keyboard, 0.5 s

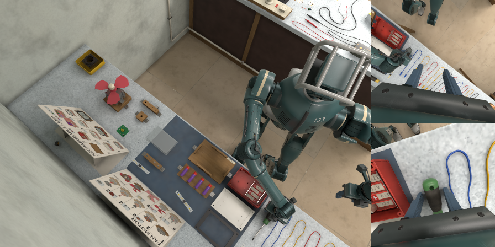R 429 1408 111, 0 100 0, 75 0 -66, 50. L 625 1065 146, 0 100 0, 97 0 -25, 50. Base. Camera 1422, 0 92 40, 100 0 0

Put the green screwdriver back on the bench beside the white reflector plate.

R> r66
